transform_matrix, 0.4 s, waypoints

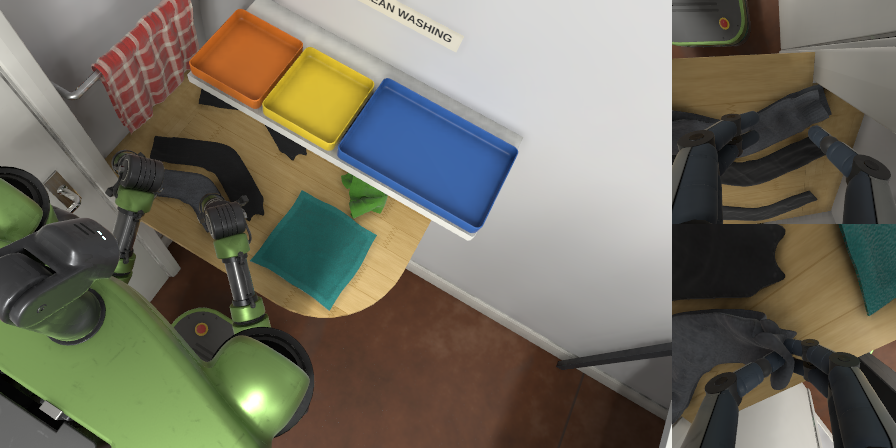R 373 127 56, 2 3 -100, -45 -89 -4, 0, tips 0 -6 141, 12 7 144, -12 8 144. L 358 352 102, 13 11 -98, 13 98 13, 53, tips 0 36 146, 12 -35 147, -12 -35 147. Base. Camera 67 -257 1284, 36 9 -93, 50 -86 11
right matrix: 0.891 -0.454 0.024 0.373 -0.455 -0.890 0.035 0.127 0.005 -0.042 -0.999 0.056; gripper: 0.000; thumb: 0.000 -0.006 0.141; index: 0.012 0.007 0.144; middle: -0.012 0.008 0.144
left matrix: -0.983 0.128 0.134 0.358 0.143 0.983 0.111 0.352 -0.118 0.128 -0.985 0.102; gripper: 0.053; thumb: 0.000 0.036 0.146; index: 0.012 -0.035 0.147; middle: -0.012 -0.035 0.147
base: 0.000 0.000 0.000

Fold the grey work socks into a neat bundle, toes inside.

right matrix: 0.891 -0.454 0.024 0.374 -0.454 -0.890 0.034 0.129 0.006 -0.041 -0.999 0.075; thumb: 0.000 0.014 0.130; index: 0.012 -0.010 0.135; middle: -0.012 -0.010 0.135
left gripper: 0.054
